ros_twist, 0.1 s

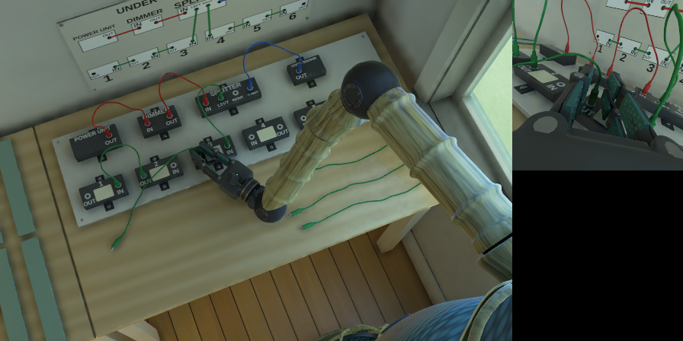R 817 84 69, 94 34 -1, 34 -94 0, 24. Camera 224 287 1571, 30 -19 -94, -53 -85 0

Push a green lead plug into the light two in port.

twist: {linear: {x: -0.047, y: -0.003, z: 0.019}, angular: {x: 0.00, y: 0.00, z: 0.00}}
gripper: {position: 0.024}
